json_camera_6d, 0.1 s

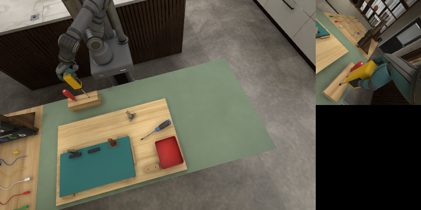R -454 -138 815, 9 43 90, -96 26 -3, 36, tips 13 14 104, 17 62 105, 3 63 105. Base. Camera 1774, -8 -42 -90
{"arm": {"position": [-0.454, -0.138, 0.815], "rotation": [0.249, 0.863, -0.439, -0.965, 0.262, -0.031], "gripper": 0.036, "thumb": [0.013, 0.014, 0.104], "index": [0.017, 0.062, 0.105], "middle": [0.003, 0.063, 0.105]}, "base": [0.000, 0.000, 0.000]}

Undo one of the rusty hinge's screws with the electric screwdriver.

{"arm": {"position": [-0.454, -0.138, 0.814], "rotation": [0.249, 0.863, -0.439, -0.965, 0.262, -0.032], "gripper": 0.021, "thumb": [0.016, 0.046, 0.094], "index": [0.017, 0.042, 0.100], "middle": [0.004, 0.051, 0.102]}, "base": [0.000, 0.000, 0.000]}
